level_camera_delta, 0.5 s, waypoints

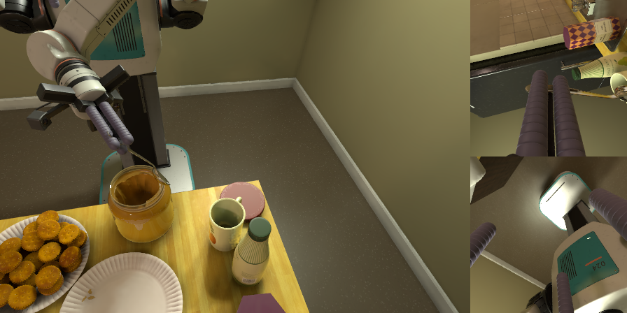R -382 237 651, 0 100 0, -97 0 -25, 116. L -157 342 330, 63 18 -76, -16 98 10, 9. Camera 649, 6 73 68, 100 -8 0

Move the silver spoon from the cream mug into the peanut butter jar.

R500500500500500500500 L409520507513532485491
